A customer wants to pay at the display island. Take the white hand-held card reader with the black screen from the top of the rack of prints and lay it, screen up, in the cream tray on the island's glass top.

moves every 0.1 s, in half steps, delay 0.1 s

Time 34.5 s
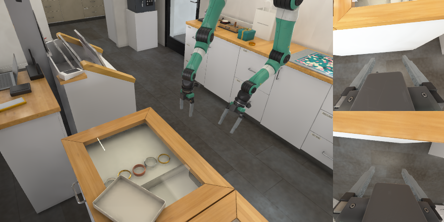C536 R527710534500600500444500583080e550605571 L580709497460588473444500583080e647621542

hold
B499499501
B496497504
B493494509
B488490514
B484487519
B480483523
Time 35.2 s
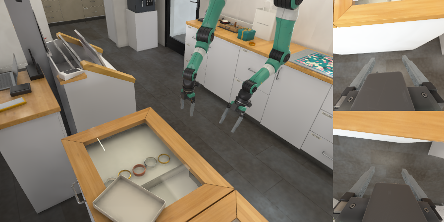C536 R529710535500600500442500582080e550605573 L582709499461588472442500582080e648621546

B477480528
B474476532
B470473536
B467470540
B463467544
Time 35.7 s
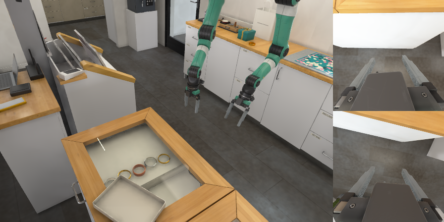C536 R537710543500600500434500575080e554605583 L593709513464588469435500576080e654621566

B460465548
B457462552
B455459556
B453456559
B451454561
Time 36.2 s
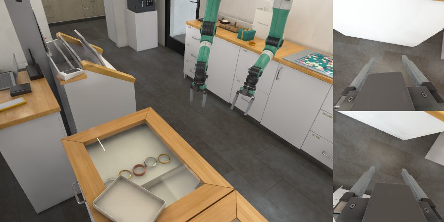C536 R548710559500600500423500563080e559605601 L609709538470588463423500564080e660621601

B449452563
B447450566
B445448568
B443447570
B442446571
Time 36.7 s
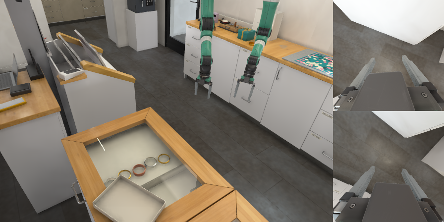C536 R558710582500600500411500545080e559605625 L622709575478588457411500545080e658621647

B441445573
B441444574
B441443575
B441443575
B440443575
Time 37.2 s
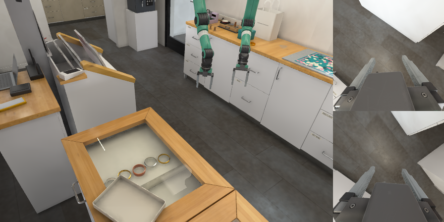C536 R564710610500600500402500521080e554605652 L627709619490588453402500521080e644621698

B440444574
B441444573
B442445573
B443446572
B443447570
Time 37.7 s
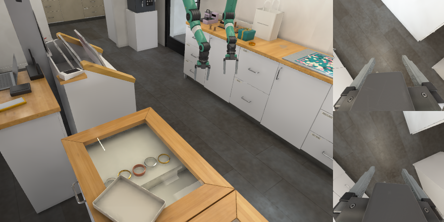C536 R561710639500600500400500496080e541605677 L620709664502588452400500496080e617621744

B445448568
B446450566
B449452564
B450454561
B453456558
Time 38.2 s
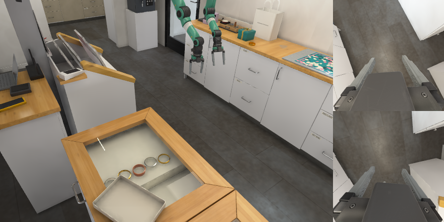C536 R553710664500600500404500472080e525605697 L605709702513588454404500473080e583621780

B455459555
B458462552
B460465549
B463467545
B467470540
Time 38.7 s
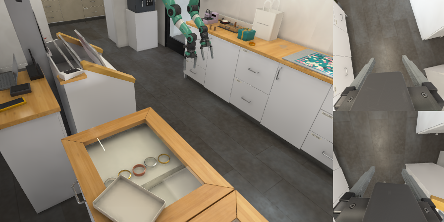C536 R543710683500600500411500455080e508605709 L586709730521588457411500455080e550621802

B470473536
B474477532
B477480528
B481483523
B484487519
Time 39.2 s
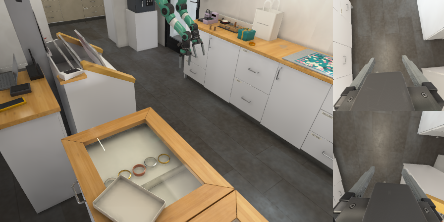C536 R534710693500600500417500444080e496605715 L571709745527588460417500444080e526621812

B488490514
B492494509
hold
hold
hold
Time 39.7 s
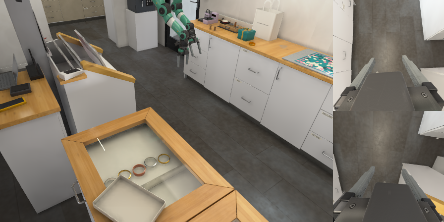C536 R530710697500600500419500441080e492605717 L565709751528588461419500441080e518621815

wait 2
R500502500e500502500 L500502500
R500508500e500508500 L500508500e500508500
R500520500e500520500 L500520500e500520500
R500534500e500534500 L500532500e500534500
R500546500e506540497 L500546500e500546500
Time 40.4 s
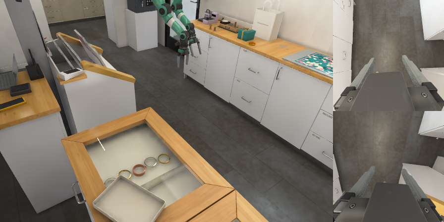C536 R530711697500600500419500441080e492606717 L565710751528588461419500441080e518622815

R500558500e517536492 L500558500e502552498
R502566500e515540492 L500566500e503556496
R502566500e509548495 L500566500e503558496
R502566500e502556500 L500562500e502558498
R502562498e500558500 L500558500e500558500
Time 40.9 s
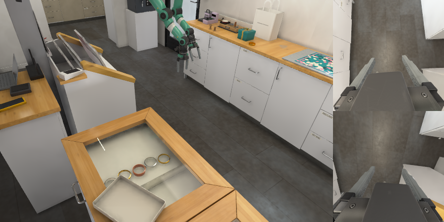C536 R530722697501600500419500441080e494615716 L565722751528588461419500441080e518633815

R502562498e498558500 L500560500e502558498
R502560498e498558500 L500560500e500558500
R502560500e500558500 L500558500e500558500
R502562500e498558500 L500560500e500558500
R502560500e500558500 L500558500e500558500
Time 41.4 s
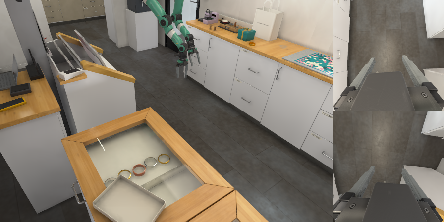C536 R530735697501600499419501441080e494628716 L565735751528588461419500441080e518645815

R502562500e498558500 L500560500e500558500
R502560498e500558500 L500558500e500558500
R502562498e498558500 L500558500e500558500
R502562498e498558500 L500560500e500558500
R502562500e498558500 L500560500e500558500
